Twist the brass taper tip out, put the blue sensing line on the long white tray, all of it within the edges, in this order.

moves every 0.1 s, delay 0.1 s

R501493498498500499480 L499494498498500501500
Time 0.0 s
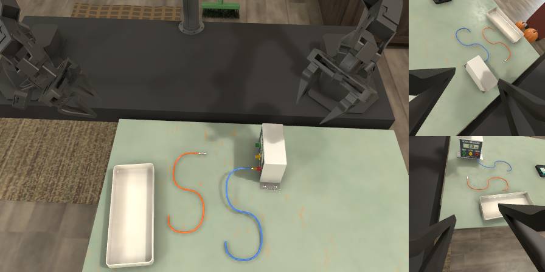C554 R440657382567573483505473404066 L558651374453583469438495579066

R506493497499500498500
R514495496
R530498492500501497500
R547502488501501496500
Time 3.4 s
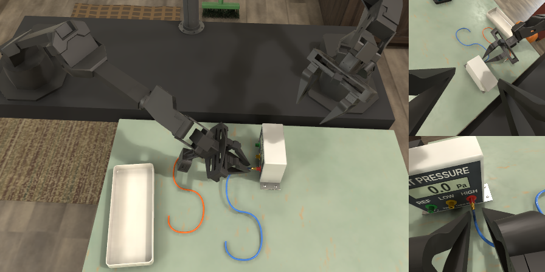C554 R529694365573567493493497400018 L558651374453583469438495579066

R515492502
R511488501
R509486500
hold
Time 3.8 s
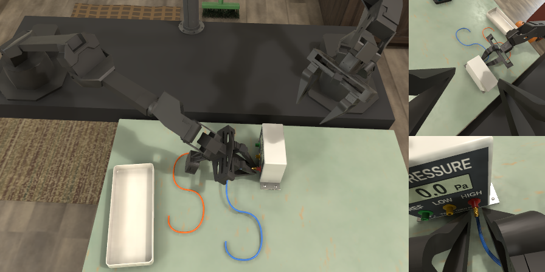C554 R533697366574567494492499400018 L558651374453583469438495579066

hold
hold
hold
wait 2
R506484501499499497482
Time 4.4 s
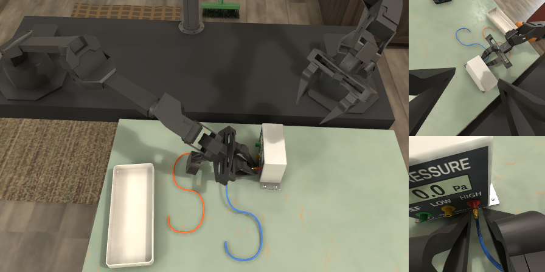C554 R533698366574567494492499400018 L558651374453583469438495579066

hold
R505484501
hold
R506483502498500497500
R506475501493500496500
R507467500488500496500
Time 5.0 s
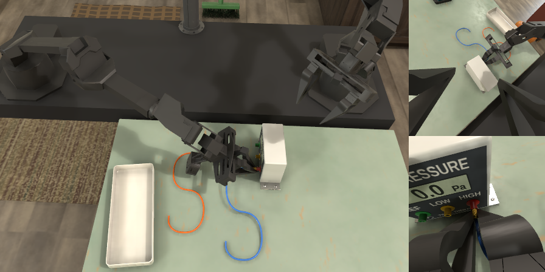C554 R533698366574567494492499400003 L558651374453583469438495579066

R507466499482499496500
R507465499479499496500
R507465499477500495500
R507465498477501495500
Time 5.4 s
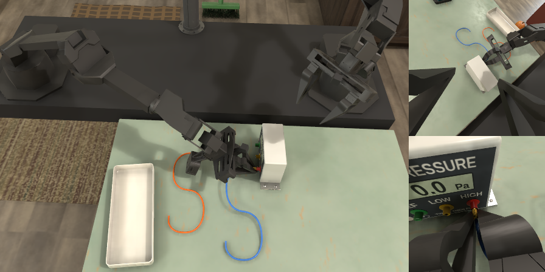C554 R533698365573567486492488401003 L558651374453583469438495579066

R507465499477501496500
R506465499477500496500
R507464500479500496500
R507464501481499496524
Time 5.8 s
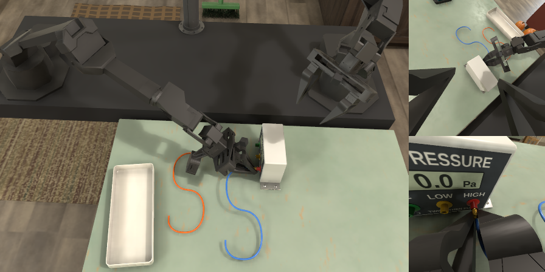C554 R533698364573562471491467406003 L558651374453583469438495579066

R507464502486499496500
hold
hold
R506467499497499495500
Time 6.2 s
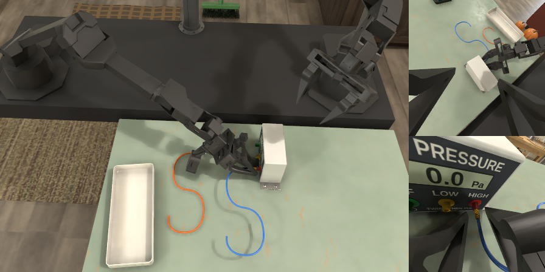C554 R533697364572558463492454412027 L558651374453583469438495579066

R504475496502500495500
R503482494508500496500
R502483492513500496500
R501484490517501496500
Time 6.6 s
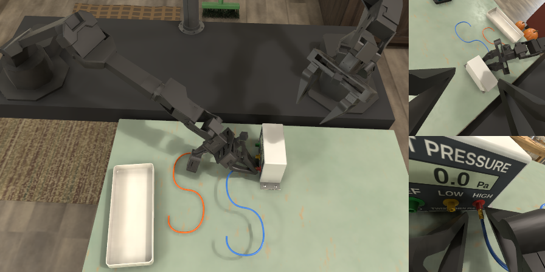C554 R533698366573559465493456410027 L558651374453583469438495579066

R500486492519501496500
R501484495519501496500
R503483498519500495500
R503482499519500495500
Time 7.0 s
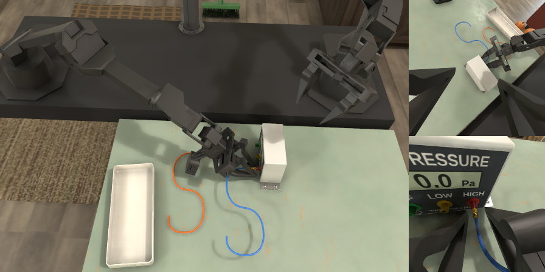C554 R532698365573565477492475403027 L558651374453583469438495579066

R503483498517500496500
R503482496513500496500
R503483495508501497500
R503483495504501497500
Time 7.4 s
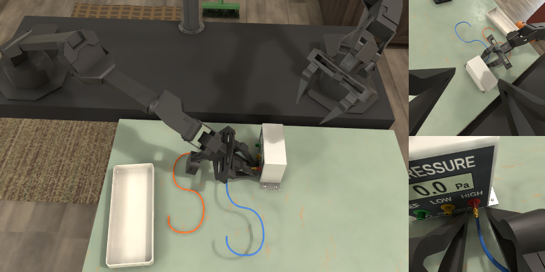C554 R533698366574567491492495400027 L558651374453583469438495579066

hold
hold
R502482495
hold
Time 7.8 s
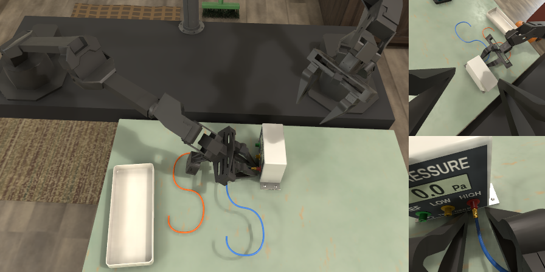C554 R533698366574567494492500400027 L558651374453583469438495579066

hold
R502483495499501496473
hold
hold
hold
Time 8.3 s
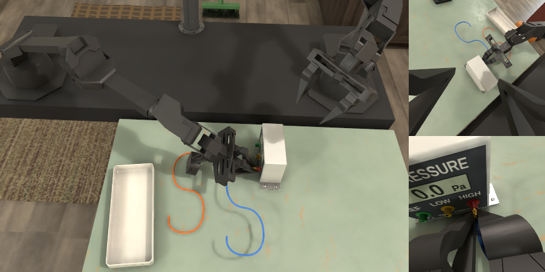C554 R533698366574567494492500400003 L558651374453583469438495579066

R502481495497500498500
R503474497492499497500
R504467499486499496500
R505465499481499496500
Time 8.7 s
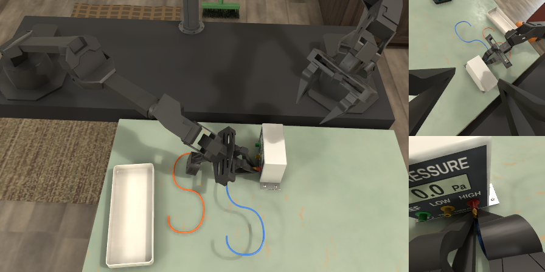C554 R533698366574567493492498400003 L558651374453583469438495579066

R505465499478500496500
R505465499477500497500
R505464498477501497500
R504464499477500497500
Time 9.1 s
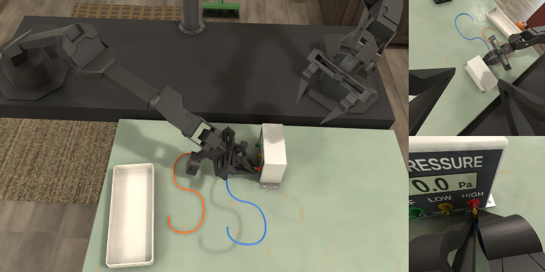C554 R533698365574564479492478403003 L558651374453583469438495579066

R504464499477500497500
R503464500478500496500
R504464500480499496500
hold
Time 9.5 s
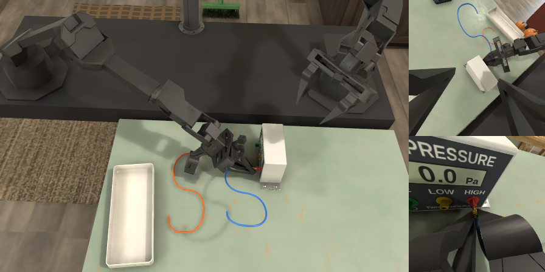C554 R532698364572560465491459409003 L558652374453583469438495579066

R507464502490498495500
hold
hold
hold
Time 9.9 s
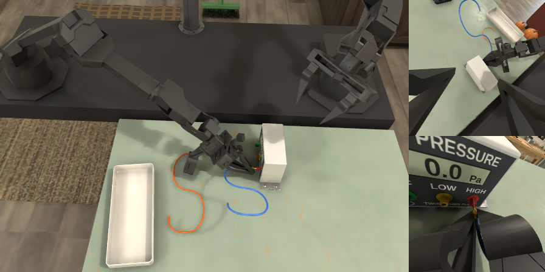C554 R531698363572557461492451413003 L558651374453583469438495579066

hold
R505465501498500495500
R500465498500500495500
R496466498504500495500
R491466497507500495500
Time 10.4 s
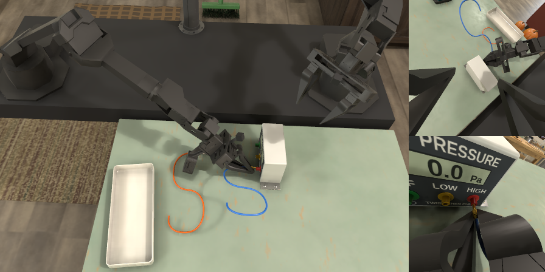C554 R531697364572558462493452413003 L558651374453583469438495579066

R485461494509500495500
R480453492509501494500
R470442493509500494500
R460435496510499495500
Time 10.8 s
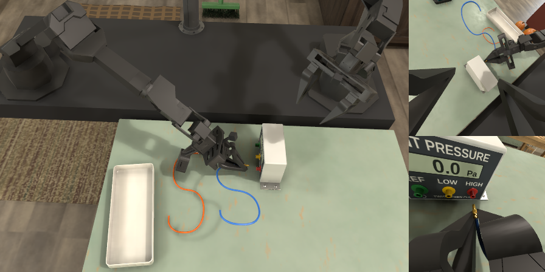C554 R525695365573562470494462408003 L558651374453583469438495579066

R449436497512498495500
R441442497513498495500
R435454496513498495500
R432464497513498496500
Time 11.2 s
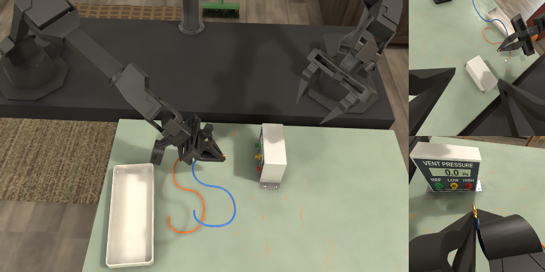C554 R510684365574565481498475403003 L558651374453583469438495579066

R431473498513498496500
R432481500513498496500
R433490500513498496500
R435498499512498496500
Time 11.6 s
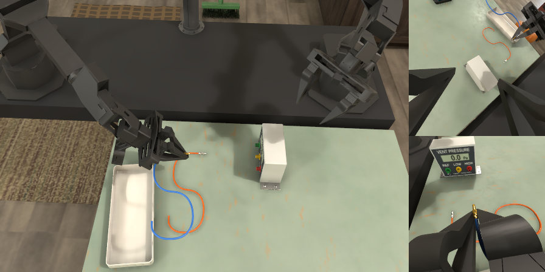C554 R488682366574567494501490400003 L558651374453583469438495579066

R442507498510498497500
R451514497507499498500
R466512497
R479508498501501498500
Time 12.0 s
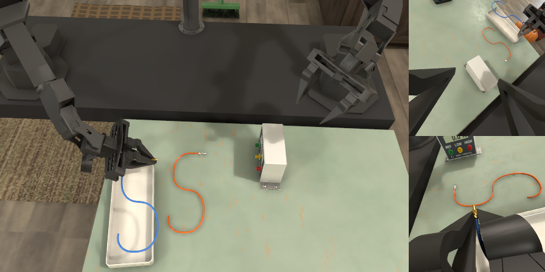C554 R469689366575566504504502400003 L558651374453583469438495579066

R489503499
R495501499
hold
hold
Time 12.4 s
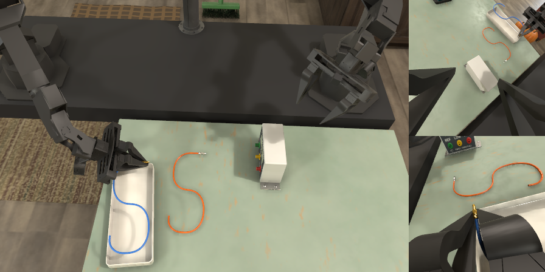C554 R465691366575566505504503400003 L558651374453583469438495579066

hold
hold
R498496494502501499500
R497498493505500499500
R497502492509500500500
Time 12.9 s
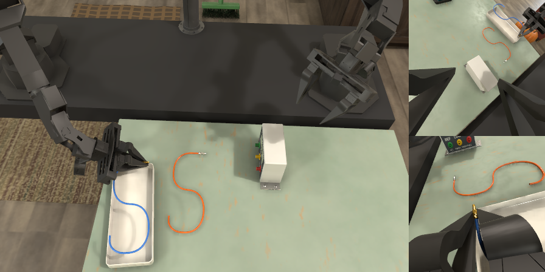C554 R465692367575566506503505400003 L558651374453583469438495579066

R498504491512500500500
R499507492513499500500
R500507493513499499500
R501504493
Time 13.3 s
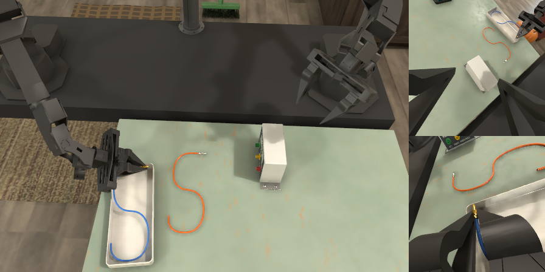C554 R464696366574565516504520402003 L558651374453583469438495579066

R501500492
R502496492
hold
hold
